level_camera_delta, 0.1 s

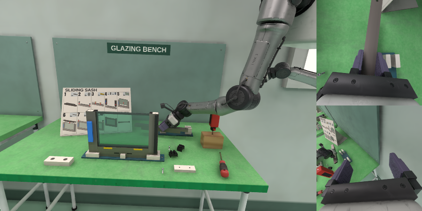R 579 89 1064, -76 34 55, 59 0 81, 94. L 41 380 917, -69 71 13, 18 0 98, 30. Base. Camera 455, 1 26 96, 100 -4 0

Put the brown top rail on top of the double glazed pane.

R500500500 L489450487500497501470 B500500500
